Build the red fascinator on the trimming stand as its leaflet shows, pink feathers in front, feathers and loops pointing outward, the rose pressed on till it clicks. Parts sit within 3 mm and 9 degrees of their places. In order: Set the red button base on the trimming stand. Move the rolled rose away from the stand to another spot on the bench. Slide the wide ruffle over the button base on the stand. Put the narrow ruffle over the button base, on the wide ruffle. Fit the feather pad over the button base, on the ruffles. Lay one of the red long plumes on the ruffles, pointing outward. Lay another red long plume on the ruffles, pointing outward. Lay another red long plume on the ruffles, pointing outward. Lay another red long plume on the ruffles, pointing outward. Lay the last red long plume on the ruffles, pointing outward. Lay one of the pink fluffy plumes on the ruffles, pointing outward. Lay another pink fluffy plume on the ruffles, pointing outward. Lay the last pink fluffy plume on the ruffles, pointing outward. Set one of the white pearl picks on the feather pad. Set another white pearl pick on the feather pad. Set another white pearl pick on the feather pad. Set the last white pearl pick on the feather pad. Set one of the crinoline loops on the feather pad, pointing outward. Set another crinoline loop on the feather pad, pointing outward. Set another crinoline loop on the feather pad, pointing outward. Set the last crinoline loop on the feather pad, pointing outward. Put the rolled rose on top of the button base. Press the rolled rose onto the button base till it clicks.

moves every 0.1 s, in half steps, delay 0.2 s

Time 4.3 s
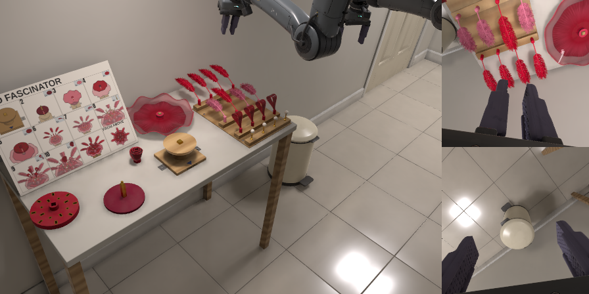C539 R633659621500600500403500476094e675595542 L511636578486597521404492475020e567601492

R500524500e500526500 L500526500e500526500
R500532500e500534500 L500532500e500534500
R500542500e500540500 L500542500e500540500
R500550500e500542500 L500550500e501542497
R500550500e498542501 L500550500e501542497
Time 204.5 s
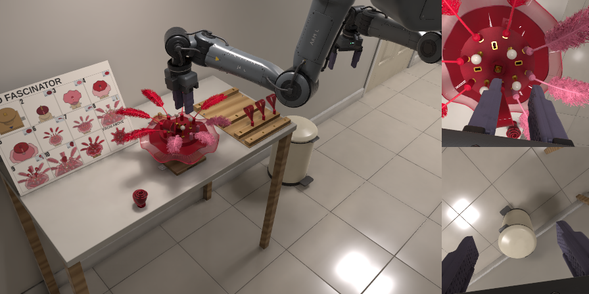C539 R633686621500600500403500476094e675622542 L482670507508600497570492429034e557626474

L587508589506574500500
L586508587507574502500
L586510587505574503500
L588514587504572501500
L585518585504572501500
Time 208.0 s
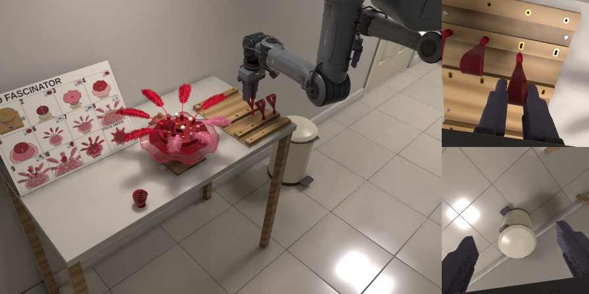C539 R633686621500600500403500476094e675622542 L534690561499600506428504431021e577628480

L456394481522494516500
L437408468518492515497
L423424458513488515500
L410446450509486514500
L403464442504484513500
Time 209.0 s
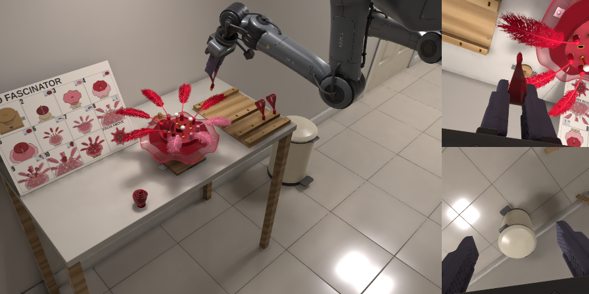C539 R633686621500600500403500476094e675622542 L496655539471593524442503419019e586626477

L398512435492484503500
L401524436492484494500
L411536441491484484500
L436550452487488473500
L461560465484492465500
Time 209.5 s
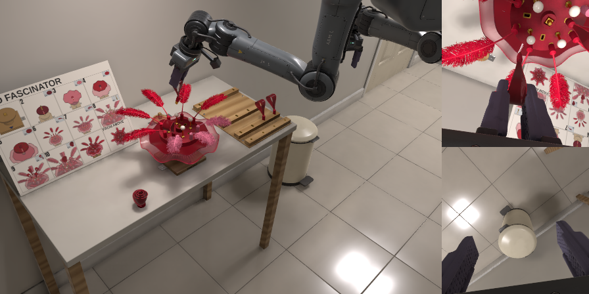C539 R633686621500600500403500476094e675622542 L469659521469594514455498411019e573628488

L483550480487496468500
L497534492492498477500
L504518499497500486500
hold
hold
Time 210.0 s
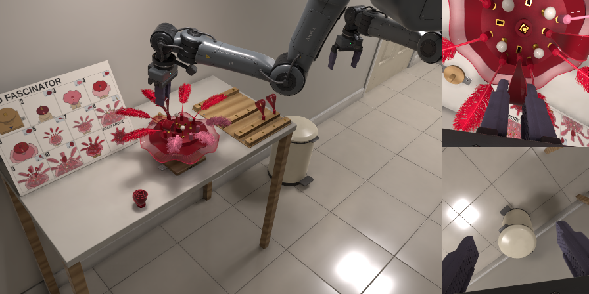C539 R633686621500600500403500476094e675622542 L461671515494600503459500409019e552626490

hold
L498516501499500498500
L496532501
L496534501499500498500
L500528500
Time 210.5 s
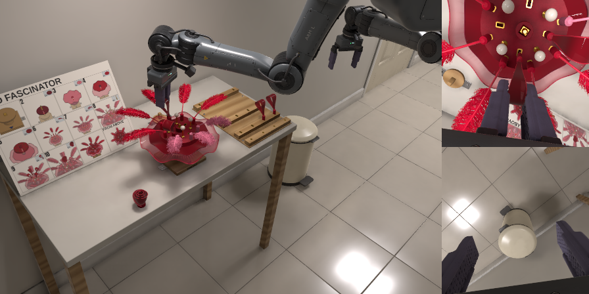C539 R633686621500600500403500476094e675622542 L461674515496600503459501409019e551625491

L500516500
hold
hold
hold
L500500500500500500518
hold
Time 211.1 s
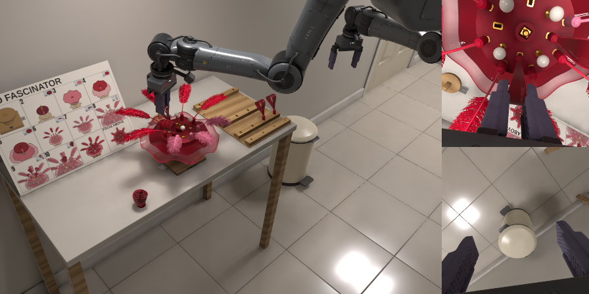C539 R633686621500600500403500476094e675622542 L461679515497600503459501409019e551625492

hold
hold
hold
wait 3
L500484500
L500466500
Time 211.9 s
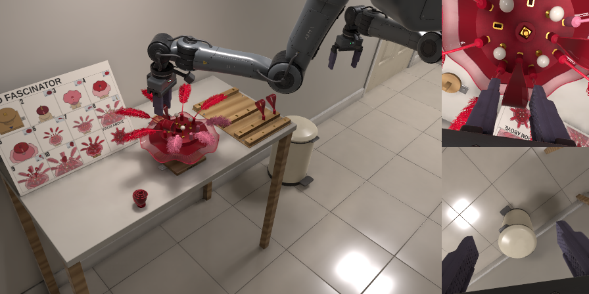C539 R633686621500600500403500476094e675622542 L461679515497600503459501409037e551625492

L501462502501500502500
L506466504502500506500
L525478517504502505500
L547490533503506503497
L571498548503510501500
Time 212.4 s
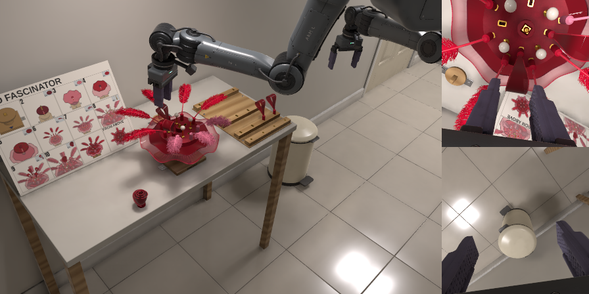C539 R633686621500600500403500476094e675622542 L462670516494600504459501409037e552626491

L587502560502512499500
L597506565504512499500
L598506566504512499500
L598508566504514499500
L596508567504514499500
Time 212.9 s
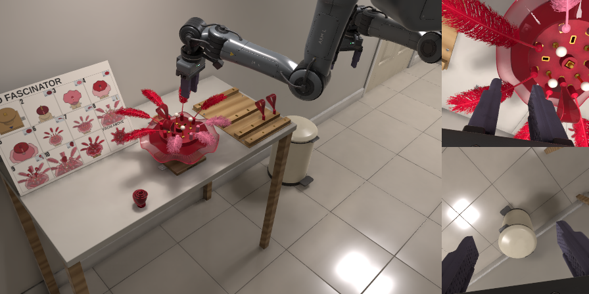C539 R633686621500600500403500476094e675622542 L487671533494600508449503414034e569628487

L598508566503512497500
L598508566503512497500
L598508566504514499500
L597510565504514499500
L595516563501512497500
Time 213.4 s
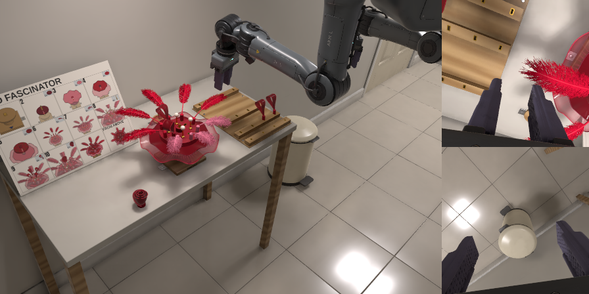C539 R633686621500600500403500476094e675622542 L511673550496599511440506420034e577628482

L593522564499512496500
L592536560496512495500
L586550556492510494500
L569566542487508494500
L547572527483506493500
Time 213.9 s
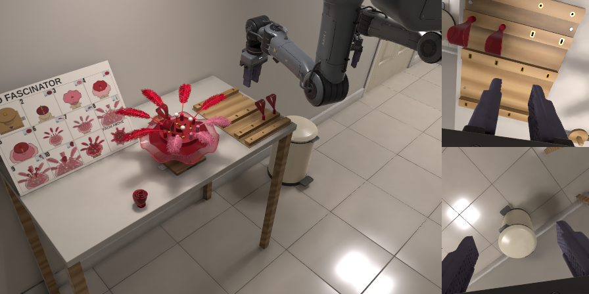C539 R633686621500600500403500476094e675622542 L537680567500600509431506428034e575628479

L527562512483504493500
L509542503488502496500
L502522499
hold
hold
